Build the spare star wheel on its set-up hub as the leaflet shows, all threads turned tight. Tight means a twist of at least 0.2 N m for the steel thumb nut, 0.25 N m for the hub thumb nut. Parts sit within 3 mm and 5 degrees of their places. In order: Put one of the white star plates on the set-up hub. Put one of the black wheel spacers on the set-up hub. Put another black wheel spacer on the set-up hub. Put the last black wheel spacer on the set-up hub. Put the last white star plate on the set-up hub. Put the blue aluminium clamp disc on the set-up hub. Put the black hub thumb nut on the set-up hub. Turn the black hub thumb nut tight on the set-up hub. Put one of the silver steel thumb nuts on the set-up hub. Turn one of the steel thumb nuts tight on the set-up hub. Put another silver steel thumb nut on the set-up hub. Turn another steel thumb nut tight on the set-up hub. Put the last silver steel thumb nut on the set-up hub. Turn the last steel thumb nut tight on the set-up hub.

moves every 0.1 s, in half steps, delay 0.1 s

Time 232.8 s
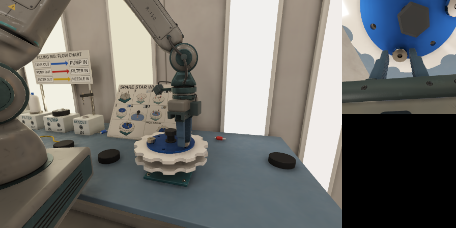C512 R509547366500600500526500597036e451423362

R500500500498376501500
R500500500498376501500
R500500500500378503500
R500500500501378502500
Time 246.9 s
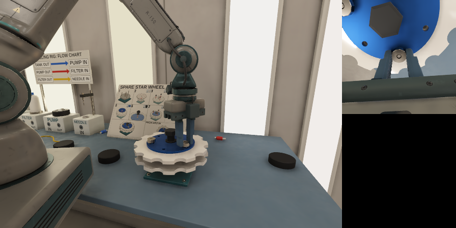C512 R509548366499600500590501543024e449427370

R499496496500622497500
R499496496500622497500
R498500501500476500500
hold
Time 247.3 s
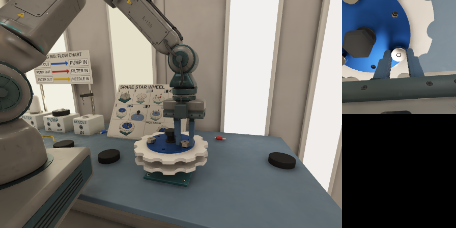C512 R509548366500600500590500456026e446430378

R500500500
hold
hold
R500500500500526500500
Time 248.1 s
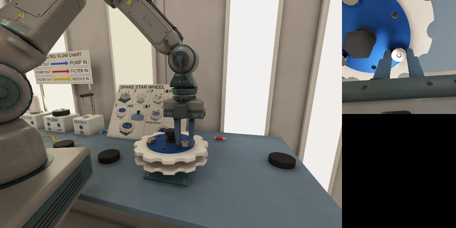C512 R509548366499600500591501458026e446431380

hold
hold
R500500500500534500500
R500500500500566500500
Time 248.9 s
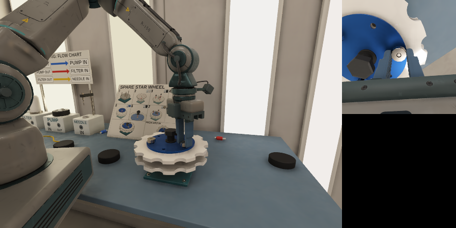C512 R509548366500600501552501415026e443435387

hold
hold
R502500499499500498511
hold
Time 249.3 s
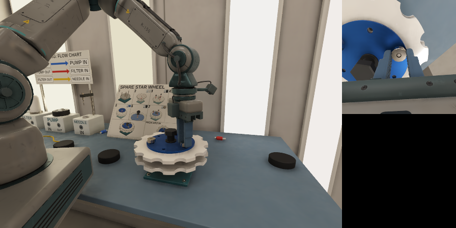C512 R509548366499600501544501410028e443436388

hold
hold
R500492500
R500454500
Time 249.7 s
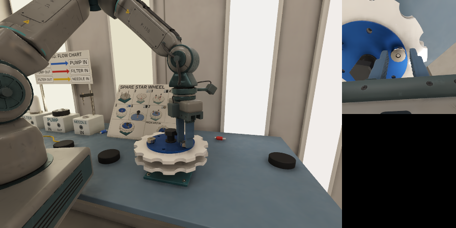C512 R509548366500600500544500410037e443436388

R497414500
R490396497
R483396495
R479400493
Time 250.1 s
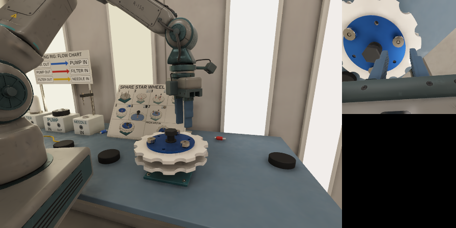C512 R507529365500600500544500410037e432428382

R475408491
R482442494
R493478498
hold
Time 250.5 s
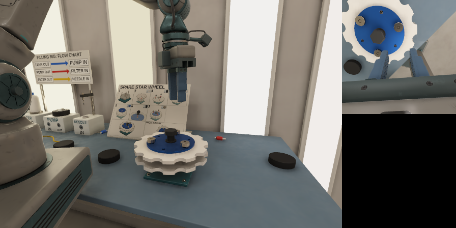C512 R504516364500600500544500410037e424423376

hold
hold
hold
hold
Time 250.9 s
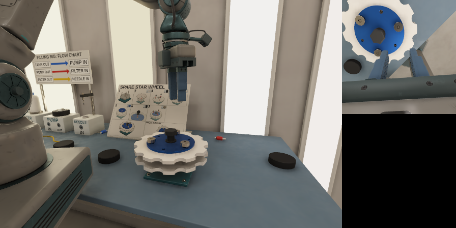C512 R504516364500600500544500410037e424423376

hold
hold
hold
hold
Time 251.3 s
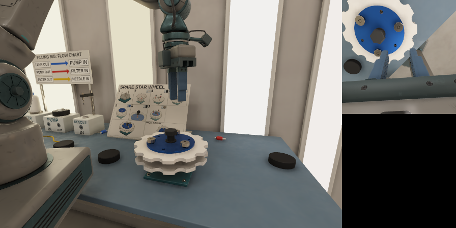C512 R504516364500600500544500410037e424423376

hold
hold
hold
hold
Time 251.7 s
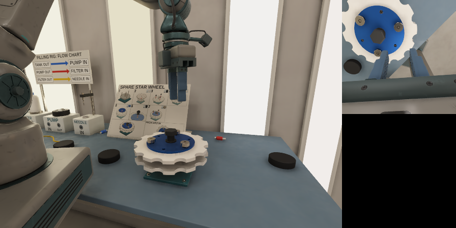C512 R504516364500600500544500410037e424423376

done
